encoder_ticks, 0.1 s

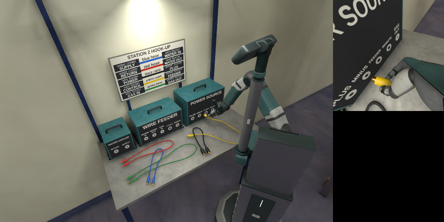R joints -56 39 116 -10 96, 358 491 957, -21 76 -62, 81 -22 -54, 9, tips 16 29 124, 15 62 126, 6 45 62. Torso joints 722. Base. Camera -875 186 1977, 69 40 -59, 44 -89 -10
1416,2491,3370,1938,3141,9,16,29,124,15,62,126,6,45,62,722,0,0,2048

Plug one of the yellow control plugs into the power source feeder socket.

1447,2494,3365,1966,3215,0,17,45,119,17,47,120,6,45,62,722,0,0,2048
